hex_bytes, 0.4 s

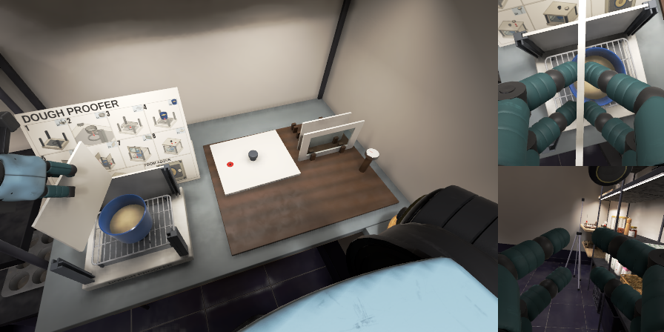R -196 492 -83, -92 -29 -26, -23 -13 97, 16, tips 18 -16 131, 19 16 131, -19 16 131, -19 -16 131. L -342 356 241, -2 87 50, 100 0 5, 0, tips 19 7 130, 19 -7 131, -19 -7 131, -19 8 131. Base. Head -32 52. Camera 660, 0 78 62, 100 0 0

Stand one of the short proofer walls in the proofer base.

7FE7FE805800800800DA780080080080080080080080080080080080079251084891C7F8615FFF800800800800800800800800800800800800800800800800800
